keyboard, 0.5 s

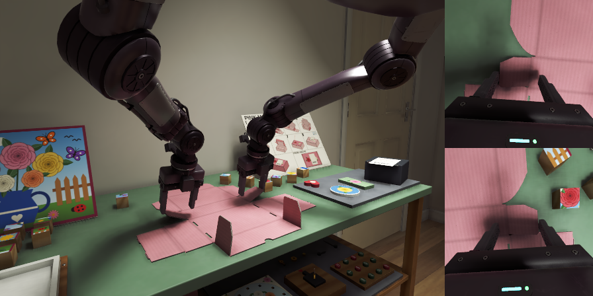R 88 283 828, -11 95 30, 86 -6 51, 75. L -135 282 694, -21 95 23, 85 7 52, 75. Base. Camera 323, -1 17 99, 100 3 0

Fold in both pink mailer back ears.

R> a3 r18 s2 k4 j6 x1 L> d1 r22 i7 l11 x22
